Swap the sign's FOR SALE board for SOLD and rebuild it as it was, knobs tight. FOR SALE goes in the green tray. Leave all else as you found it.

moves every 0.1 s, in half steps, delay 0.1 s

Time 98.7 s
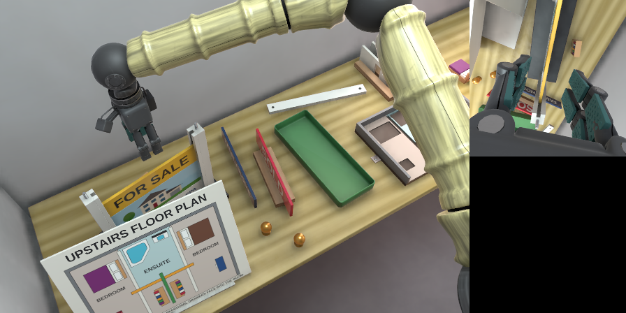C555 R433702404501600500442500582057e551621415

R491550493499492502500
R498558499e493526509
R500558500e497526510
R501540498e496516505
R501518498e499506502
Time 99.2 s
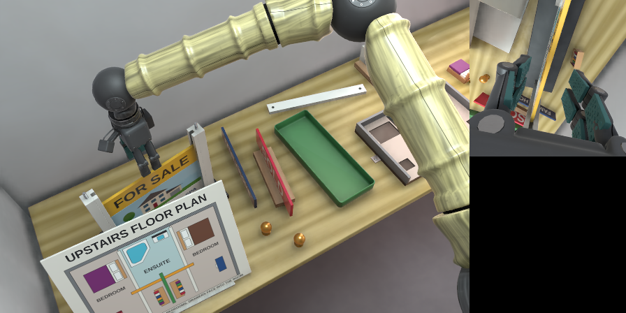C555 R432716403500600499439500579057e548627416

Re497502500
hold
hold
hold
R500518497502500501468
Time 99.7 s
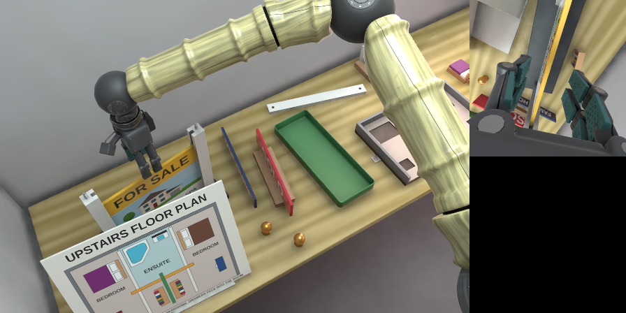C555 R432716403500600499439500579057e548627416

R500538497
R500548500
R499548502e491524505
R498546499e491524505
R501540498e492518504
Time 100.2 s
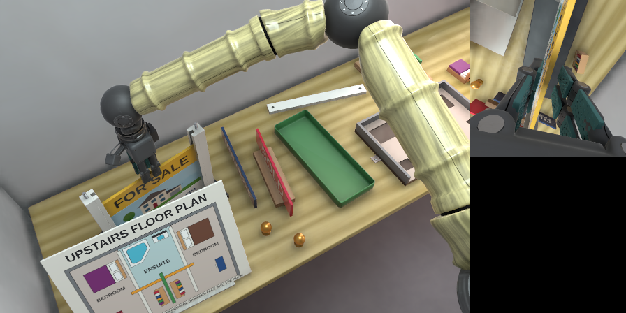C555 R432729403500600500439500580025e545632417

R500522500500500500500e493512502
hold
hold
R500498497
R500498497500500500476
hold
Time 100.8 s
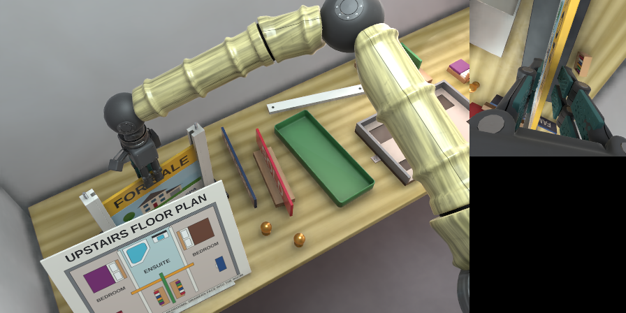C555 R432732403500600500439500579025e545633417

hold
hold
R500496500
R500478500
R500456500
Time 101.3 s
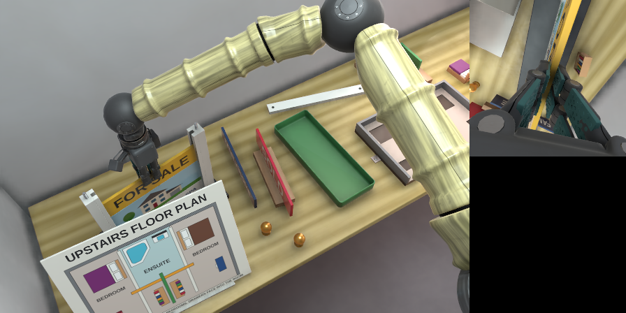C555 R432731403500600500439500579008e545633417

R500440497
R500436497e512478497
R498436499e512480497
R500440500e511480496
R500436500
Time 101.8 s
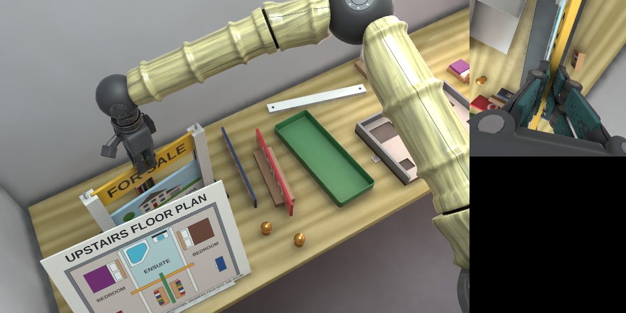C555 R432715403500600500439500579008e548626416

R500436497
R500442497
R498452499
R500472500
R500490500
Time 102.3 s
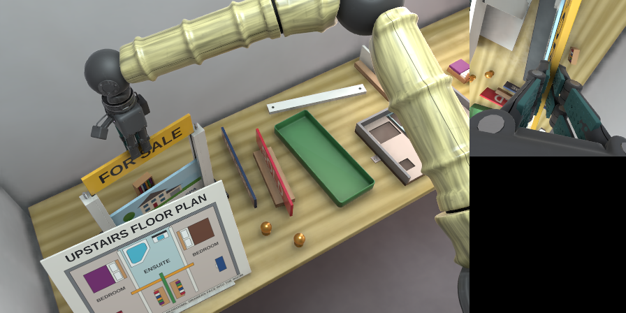C555 R432700403500600500439500579008e550620414

hold
hold
R500478497e503498500
R501456498500502500500e507490498
R513446503498510499500e515482497
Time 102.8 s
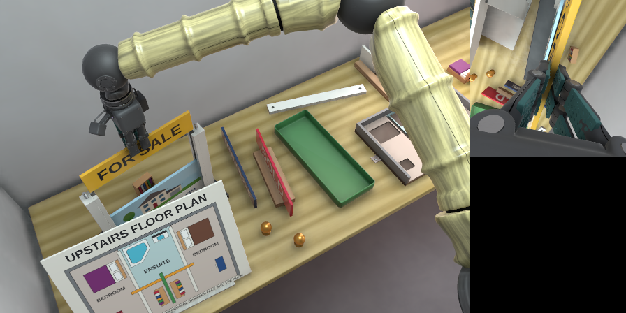C555 R432697403500600500439500580008e551620414

R527448508497518498500e527482501
R554462519495524496500e551488512
R579478529494528495500e574496523
R593484537492530497500e590504528
R597488538492530497500e593508528
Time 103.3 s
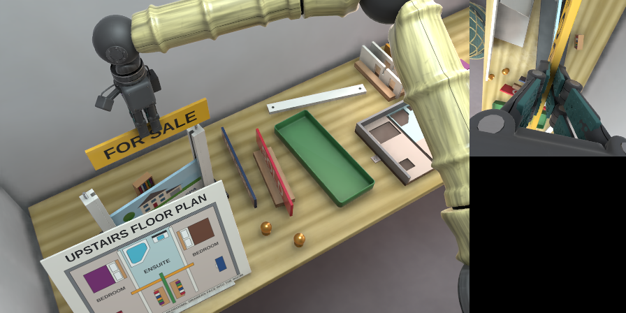C555 R446687409502600496457505590008e567617418

R598488537491530495500e597512526
R598488534491528495500e598518524
R598492537492530497500e599526522
R599496540492530497500e602532519
R598502537491530498500e602540517
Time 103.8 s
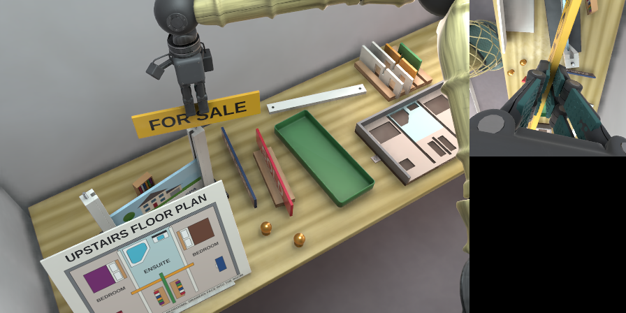C555 R473685419501599487485513598008e595623424

R597510536491532498500e601548514
R597520536491534498500e600560512
R592528535491532498500e599570510
R590538535493532499500e596582507
R585546534492534501500
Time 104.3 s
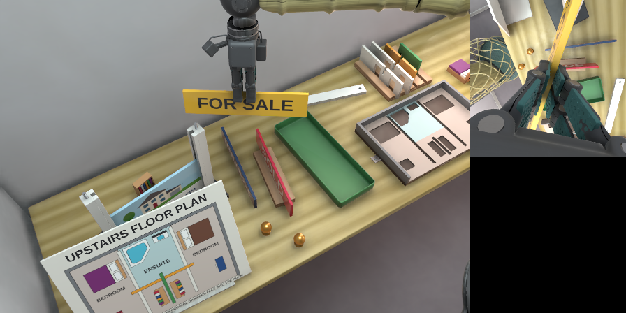C555 R499690430496598480515521597008e623641428

R582554532492534501500
R577560528492532501500
R571568526492530501500
R567572525493530502500
R563576524495530503500
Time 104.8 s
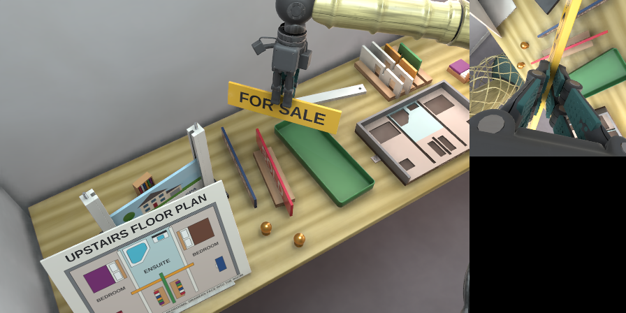C555 R521707439487596474543529585008e646672425

R562578521495530503500
R561576523495530503500
R559578521495528503500
R555580518493528505500
R549582516495530506500
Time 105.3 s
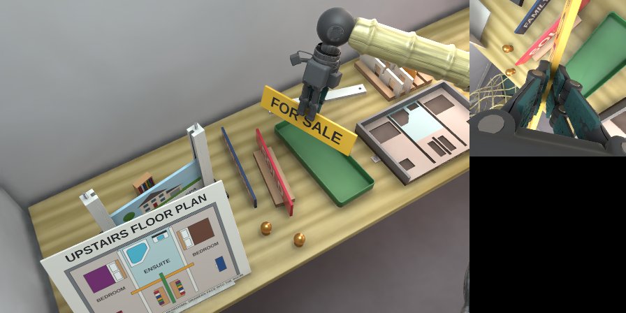C555 R538729446475593474564536568008e661705413

R538588510496530505500
R526588505496530505500e534570450
R513574500498524503500e521558461
R501554496498516503500
R497526495500508503500
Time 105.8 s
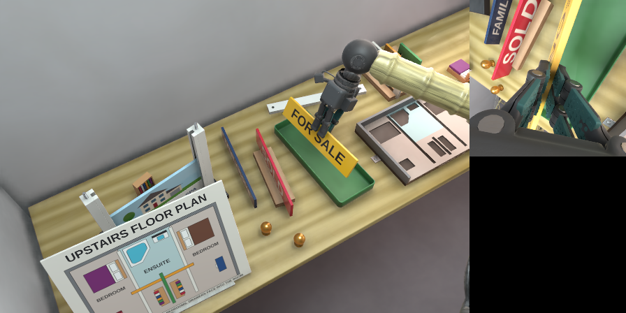C555 R547752450464591477577542548008e669721402

hold
R498496493
hold
hold
hold
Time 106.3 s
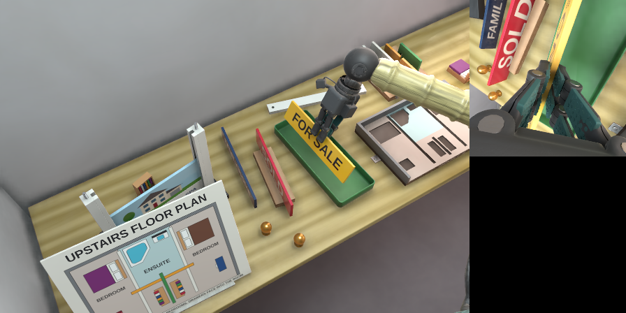C555 R546754449463590478578543546008e670721401

R496522499
R491542498e497510498
R491554498e497514495
R493556499e498512496
R497554500e498512496
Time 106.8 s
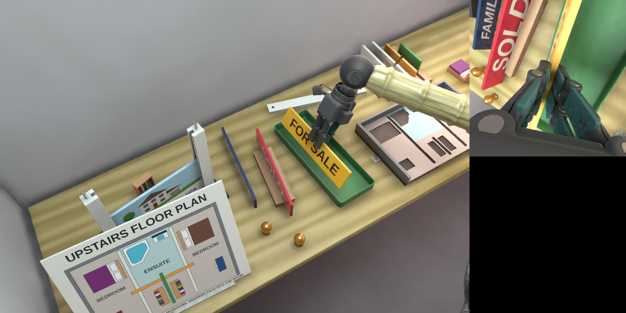C555 R544763448464591478578542546008e669723401

R499548502e499514494
R499536502e498510496
R502526501e500506497
R503514502e500504497
hold
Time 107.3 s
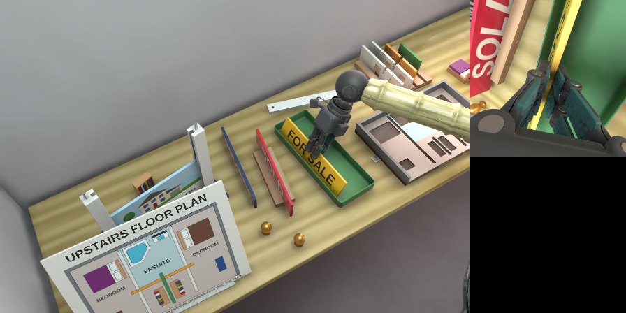C555 R544773448463590478578543546008e669725400

hold
hold
hold
hold
R498496493
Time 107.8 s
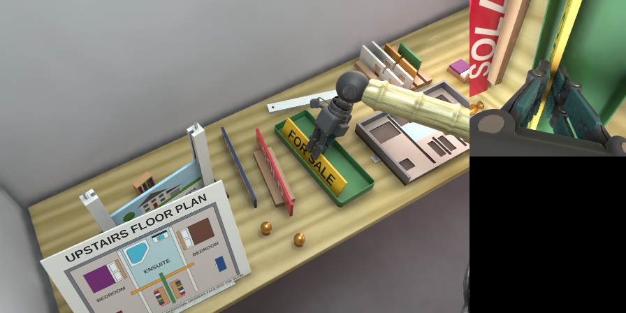C555 R544774448463590478578543546008e669725400

R496494492
hold
hold
hold
R498500499500500500523
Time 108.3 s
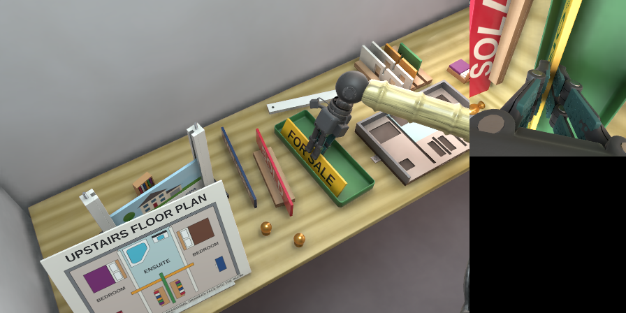C555 R544773448463590478578543546008e669725400

hold
hold
R501500498
R503504500
R505510504
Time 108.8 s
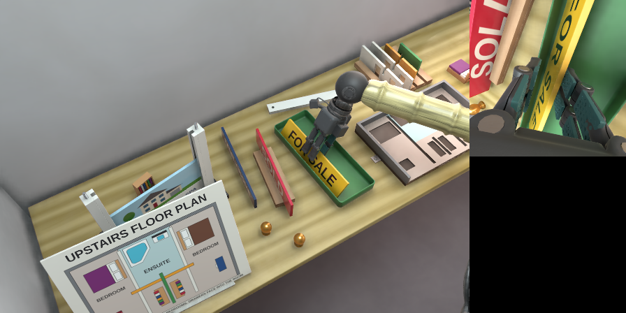C555 R543773447463590478578543546031e669725400

R506516505
R509516505
R509516505e502510494
R511514506e501512493
R512510507
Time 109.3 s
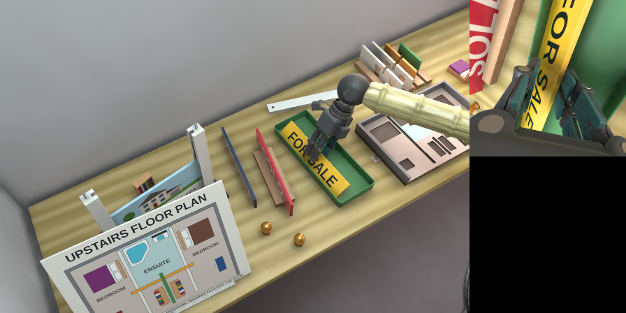C555 R546777449463590478578543546031e670727399

R512506507
R510502503
R504498501
hold
R498498496
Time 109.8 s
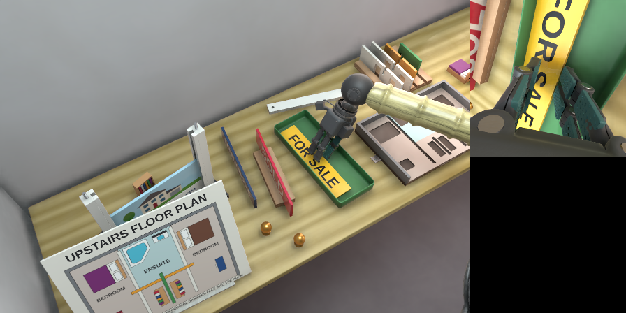C555 R548779451463590478578543546031e671727398

hold
hold
hold
hold
R500500500
hold
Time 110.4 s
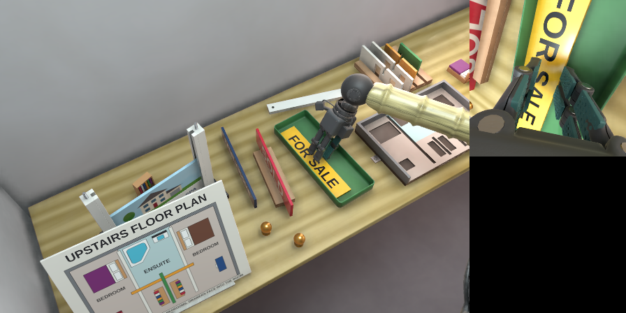C555 R548779450463590478578543546031e671726398

hold
R500478497500500500527e499500502
R501454498e499492504
R498436499502502497500e496482512
R494430498503504492500e494474518
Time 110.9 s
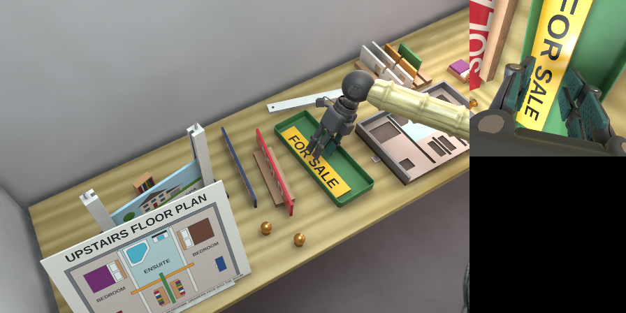C555 R548772451463591478578542546058e671725399

R476440489507506488500e485460532
R456458481509508482500e474444546
R437474473511510480500
R425480469511510480500
R434484471508510483500
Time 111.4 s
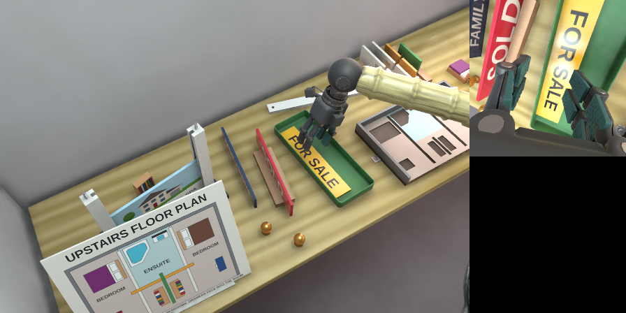C555 R537760446476596488586527543058e662705413

R450488476506508489500
R461492479505506491500e457430535
R461492482505504491500e449412536
R461492485502506491500
R464492484502506491500e432378531
